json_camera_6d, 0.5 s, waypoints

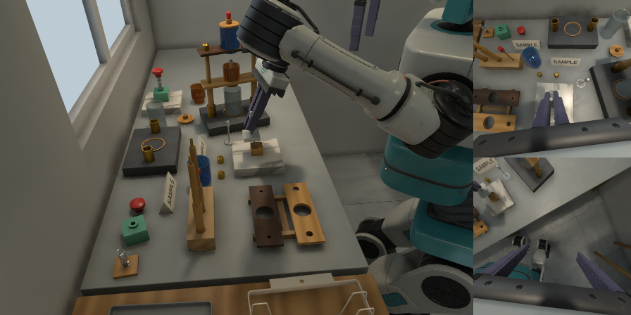R 358 -340 1014, 4 80 60, 55 -52 66, 128. L 37 -90 968, -33 81 49, -24 -57 78, 8. Base. Camera 636, -4 -80 -60
{"right": {"position": [0.358, -0.340, 1.014], "rotation": [-0.835, -0.302, 0.459, 0.548, -0.516, 0.658], "gripper": 0.128}, "left": {"position": [0.037, -0.090, 0.968], "rotation": [-0.911, -0.144, -0.385, -0.240, -0.574, 0.783], "gripper": 0.008}, "base": [0.000, 0.000, 0.000]}

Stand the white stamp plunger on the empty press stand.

{"right": {"position": [0.358, -0.340, 1.014], "rotation": [-0.835, -0.302, 0.459, 0.548, -0.516, 0.658], "gripper": 0.128}, "left": {"position": [0.052, -0.082, 0.978], "rotation": [-0.924, -0.152, -0.350, -0.203, -0.581, 0.788], "gripper": 0.005}, "base": [0.000, 0.000, 0.000]}
